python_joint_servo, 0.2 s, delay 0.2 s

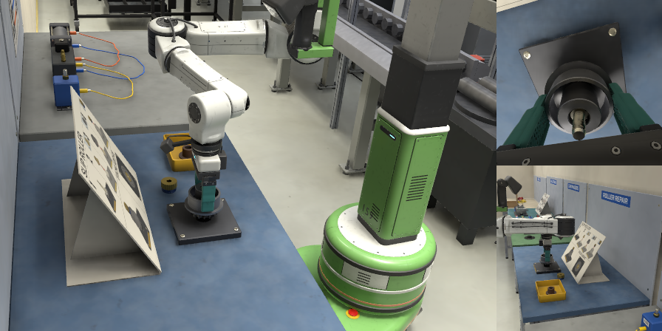R joints 16 90 -100 125 84 -82 -65, 688 273 78, 0 0 -100, -11 -99 0, 76. Torso joints 408. Base. Camera 1044 1353 816, -34 -80 -49, -93 35 8
arm.servo_j([0.284, 1.566, -1.739, 2.174, 1.474, -1.432, -1.133])
arm.gripper.move(0.076)
torso.move(0.408)
base.move(0.000, 0.000, 0.000)

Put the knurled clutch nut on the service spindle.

arm.servo_j([0.285, 1.564, -1.742, 2.175, 1.472, -1.431, -1.132])
arm.gripper.move(0.092)
